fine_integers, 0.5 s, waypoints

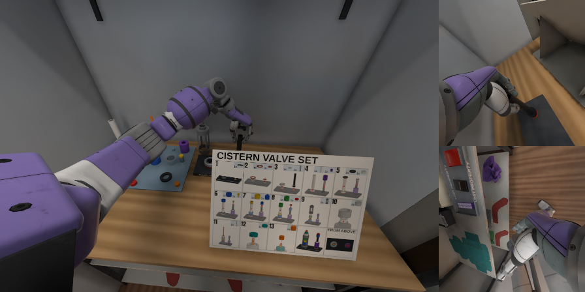R 140 -108 676, 11 99 -12, 17 -14 -97, 96, tips 15 -12 123, 21 106 124, 4 106 125, -13 107 122. L 611 265 993, 0 1 -100, -56 83 0, 17, tips 15 -29 125, 25 -61 126, 6 -62 125, -10 -42 57. Base. Head 35 37. Camera 154 49 1339, 65 45 -61, 57 -82 0
14018,-10753,67648,-16994,-665,-2211,9600,1502,-1205,12306,2108,10569,12422,399,10636,12531,-1251,10672,12161,61141,26474,99276,-9265,29978,73,1715,1524,-2907,12470,2461,-6059,12572,555,-6184,12499,-997,-4187,5658,0,0,0,6098,6531

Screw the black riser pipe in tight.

14005,-10716,67656,-16996,-670,-2215,9600,1492,-1200,12307,2112,10562,12425,393,10631,12533,-1256,10666,12164,61195,26600,99229,-23622,20666,64,2687,1521,-2586,12411,2367,-6752,12522,657,-6741,12510,-992,-3995,6511,-23,-6,1,6093,6531
